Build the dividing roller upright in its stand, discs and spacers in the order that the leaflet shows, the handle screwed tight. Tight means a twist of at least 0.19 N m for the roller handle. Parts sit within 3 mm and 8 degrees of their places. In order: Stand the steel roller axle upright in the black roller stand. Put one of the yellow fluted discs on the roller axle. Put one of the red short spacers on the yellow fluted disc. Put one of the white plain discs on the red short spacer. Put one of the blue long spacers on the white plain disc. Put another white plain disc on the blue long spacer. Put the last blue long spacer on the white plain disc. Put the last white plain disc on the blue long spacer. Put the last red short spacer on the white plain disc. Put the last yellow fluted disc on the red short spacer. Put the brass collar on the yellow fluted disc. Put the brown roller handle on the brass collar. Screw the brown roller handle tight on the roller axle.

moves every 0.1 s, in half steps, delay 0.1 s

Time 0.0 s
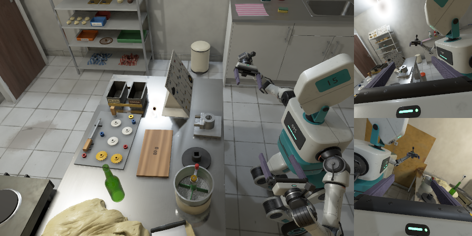C546 R595729534495507400404473503128e646783596 L596719404493507600598518505128e646774339

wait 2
R498502500502500496500
R494504499503502490500
R488506498506504485500e498490504
R484508498509506481500e495486505
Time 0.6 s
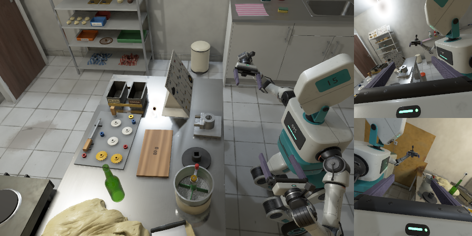C546 R594730534494509401402478503128e647782597 L596719404493507600598518505128e646774339

R480510499511510475500e495478509
R478512499512512469500e498472512
R474514501515514464500e496468512
R469516504515518460500e494464511
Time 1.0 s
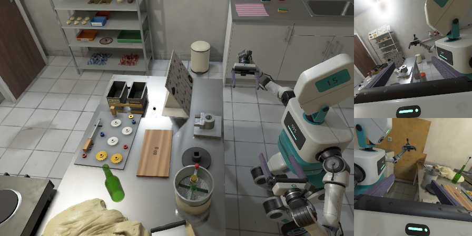C546 R590732533490520402400498510128e646777599 L596719404493507600598518505128e646774339

R467518508518524456500e496460512
R464520512518530452500e498456512
R463522517519534450500e500450512
R461522523519540448500e502444512
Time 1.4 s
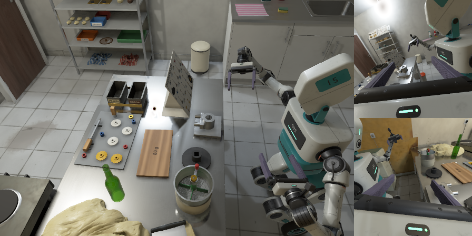C546 R582737535482538409409529530128e645768601 L596719404493507600598518505128e646774339

R460520529519546448500e505442511
R461518537517552448500e501442506
R462516546515558449500
R463514554514566451500
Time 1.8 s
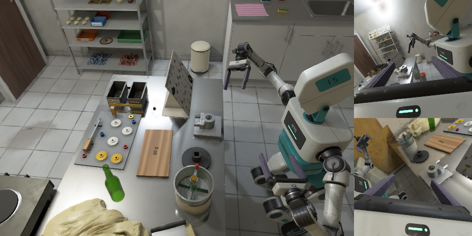C546 R574741542472559425444553563128e645755604 L596719404493507600598518505128e647773339

R466510562514572453500
R469502571511576459500e516432498
R474496577511582465500
R481488586510586471500
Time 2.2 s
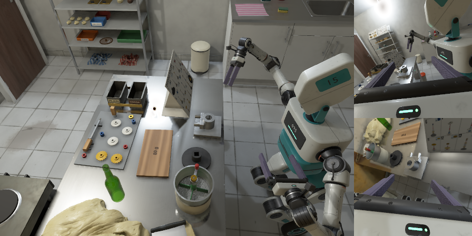C546 R566743557460578451505555583128e648741604 L595719404493507600598518505128e647773339

R488482591507588475500
R494474594504590482500
R502466595503592490500e531438482
R510460596502592496500
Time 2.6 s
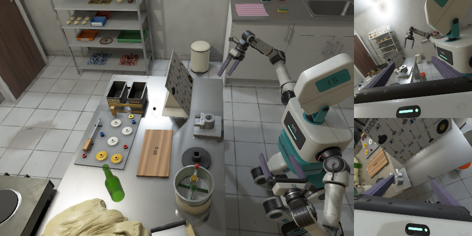C546 R564738577452587485565546561128e652727602 L595719404493507600598518505128e646774339

R518452597504588502500
R524446594503586508500
R531444589502584514500
R538442583504580519500
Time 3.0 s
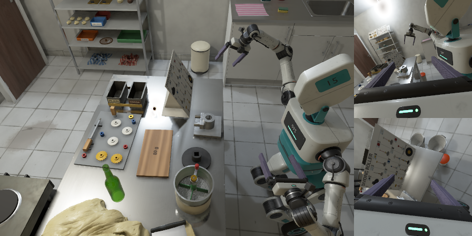C546 R568727598451585520587548508128e659715597 L596719404493507600598518505128e646774339

R543440576503574521500
R544438568503568523500e530458472
R547442560505562523500
R547444555505556523500
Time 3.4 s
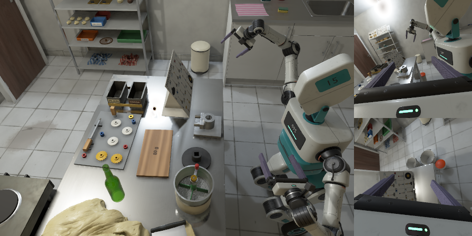C546 R577714614457577547570561464128e666706592 L596719404493507600598518505128e646774339

R544450546505550523500
R542454538503542521500
R538460531504536519500
R533468524504528517500e516484482
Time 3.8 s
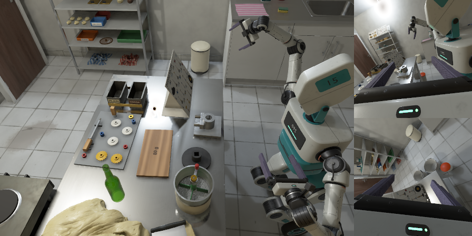C546 R586703624464569563543572445128e671701587 L596719404493507600598518505128e646774339

R526476517504522513500
R519482512503516508500
R509490507501508504500
hold
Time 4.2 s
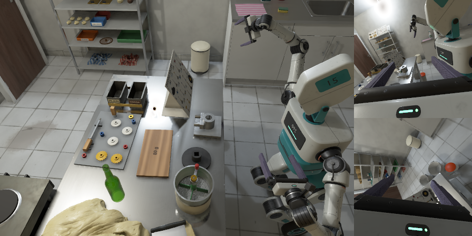C546 R591698627468564569527576442128e674698584 L596719404493507600598518505128e646774339

hold
R500500500500500500500
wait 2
B506500500
B518500501
B531500502
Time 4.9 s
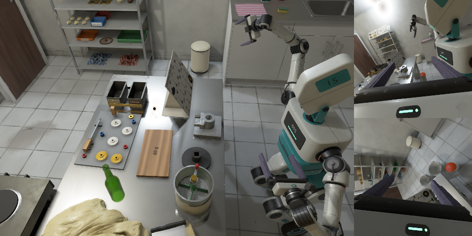C546 R591698628468564570527577441128e673698584 L595719404493507600598518505128e646774339

B542500502
B550500502
B557500502
B561500503
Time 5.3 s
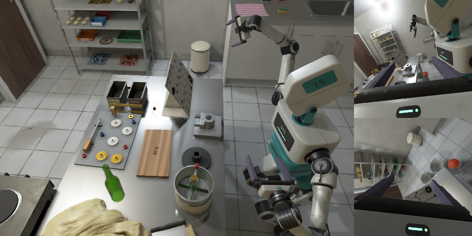C546 R573698625468564569527577442128e656698582 L578719402493507599598518506128e630774337

B563500503
B562500503
B559500502
B553500502
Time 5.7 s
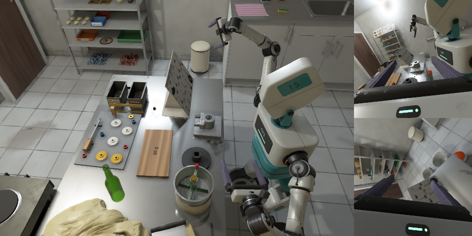C546 R544698621467564569528576442128e627698579 L552719398492507599598518507128e603774333

B545501502
B535501502
B524500501
B511499501
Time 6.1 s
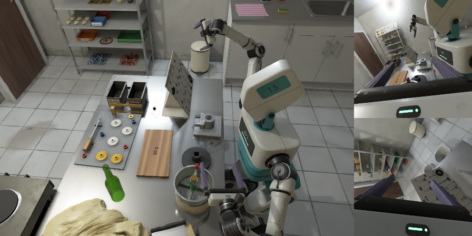C546 R523698617467564569528576442128e606698576 L531719394491507599598518507128e584774330

B502500503
B499500510
R500498498 B499500521
B500500531
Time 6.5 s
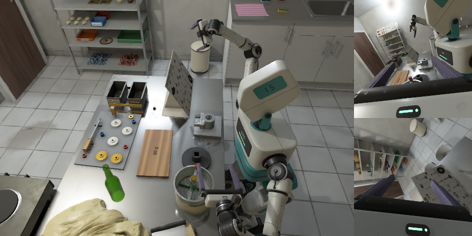C546 R519698616466564568529577442128e602698575 L530719393490507599598518509128e583774329

R498500498 L500500498 B501500540
R498500498 B501500548
B500500556
R498500500 L502500500 B500500562
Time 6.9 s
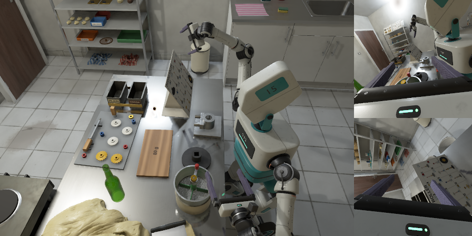C546 R500698604458564564535576446128e589698573 L538719384478507597596518520128e599774327

B500500568
B500500573
R500500498 B500500576
B500500578
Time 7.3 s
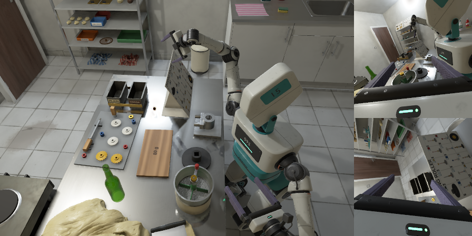C546 R473698578446565554546576455128e566698566 L556719371459507591590518539128e626774327

B500500580
B500500580
B500500578
B500500575
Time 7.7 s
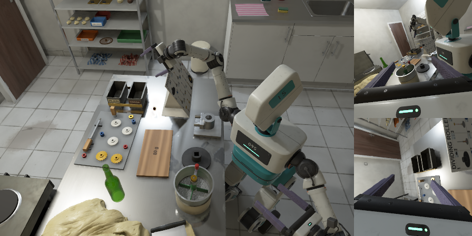C546 R449698541435564540555576467128e542698552 L579719360438507578578518560128e658774335

L500500500 B500500571
B500500566
B500500560
R500500502 B500500553
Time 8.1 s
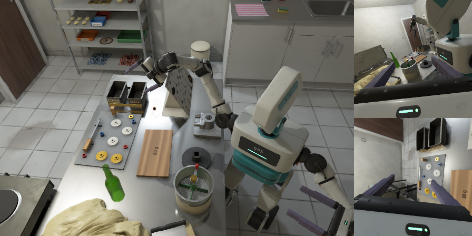C546 R435698504428564524561576480128e523698535 L602719355422507563563518576128e684774348

B500500546
B500500537
R500500502 L498500500 B500500527
B500500518
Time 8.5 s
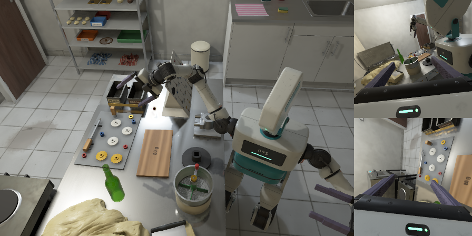C546 R431698478425564514563576489128e514698521 L617719355414507551551518584128e700774360

R499500504
hold
L498500502
hold
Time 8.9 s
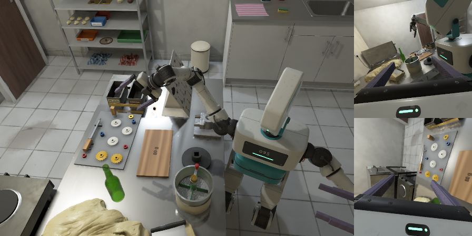C546 R430698473424564511564577491128e512698519 L620719355413507548549518585128e703774363

L500500500
hold
hold
R491510505 L500500500500500500460
R480524512500500500460 L500500500500500500460
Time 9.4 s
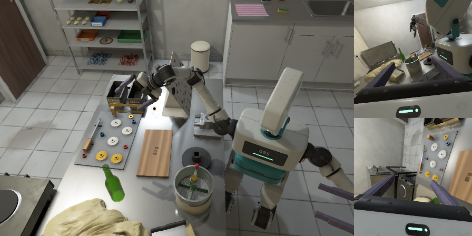C546 R430698473424564511564577491128e512698519 L620719355413507549549518585128e702774363

R463546523500500500460 L500500500500500500460
R450564532500500500460 L500500500500500500460
R441578537 L498500500500500500460
R439582538 L498500500500500500460
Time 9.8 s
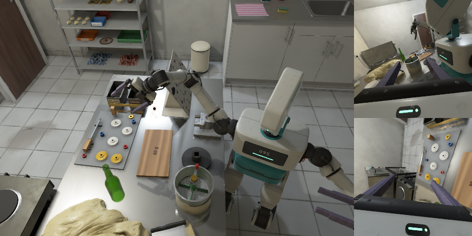C546 R421709479424564511564576491123e508705523 L620719355413507549549518585081e703774363

R438582540500500500460 L500500500500500500462
R438580540500500500460
R436582540500500500460
R436582540502500500467
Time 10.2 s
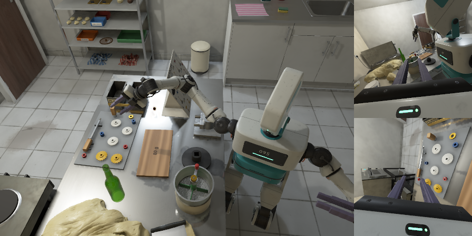C546 R407727487424565510564576491041e503718528 L620719355413507549549518585032e702774363

R436582540
R438582540
R438580542
R436580542
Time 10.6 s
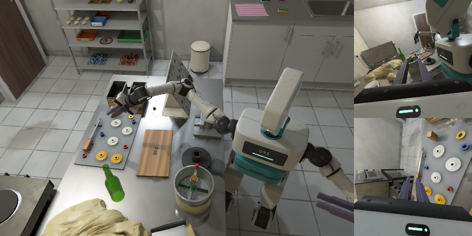C546 R393746496424564511564576491018e501727530 L620719355413507549549518585032e702774363

R436582542
R438582542
R438580542
R436580542
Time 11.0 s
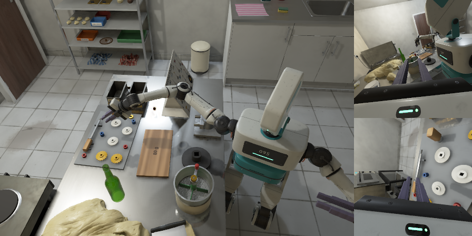C546 R379764504424565511564576491018e497732529 L620719355413507549549518585032e703774363

R438578540
R445570537
R462548527
R480526518
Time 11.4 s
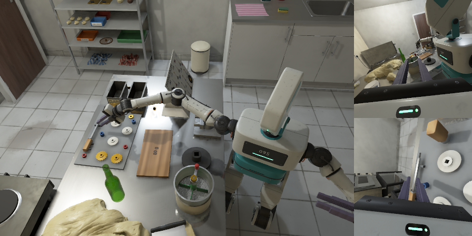C546 R366780512424565511564576492018e491738523 L620719355413507549549518585032e703774363

R491512509
R493506505
hold
hold
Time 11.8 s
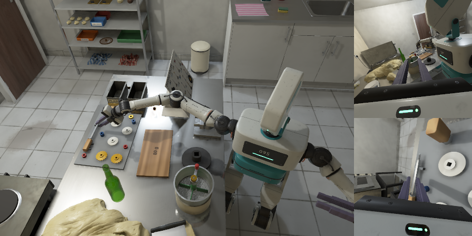C546 R364783514424564511564577491018e489740521 L620719355413507549549518585032e703774363

hold
R494512501498500498500
R485526504
R477538505501500496500
R473540507501502496500
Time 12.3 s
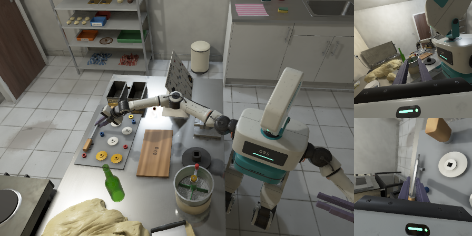C546 R362786514425565510565576491018e487741519 L620719355413507549549518585032e703774363

R473532505
R479522503
R485514504500500500500
R488512502
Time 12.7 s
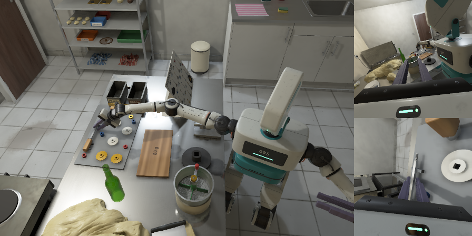C546 R357793515426567511566575490018e482747510 L620719355413507549549518585032e702774363

R492508501
R496504501
hold
hold
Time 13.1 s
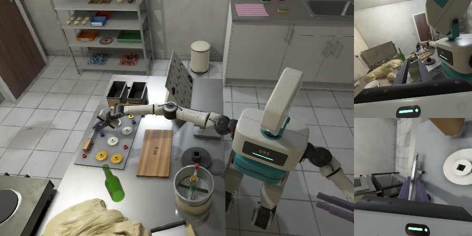C546 R355795515426567511566574490018e480749506 L620719355413507549549518585032e702774363

R498500500500500500481
R500500500
hold
hold
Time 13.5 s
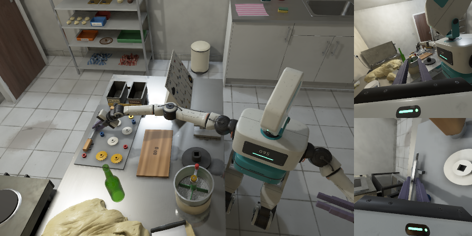C546 R355795515426567511566574490018e480749506 L620719355413507549549518585032e702774363

hold
hold
R500498500
R500486500
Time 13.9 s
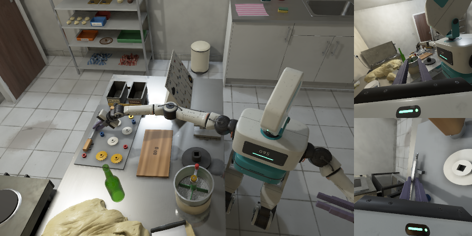C546 R355795515426567511566574490013e480749506 L620719355413507549549518585032e702774363

R500470498
R508448487499496504500
R518432472501492510500
R531426460504488515500
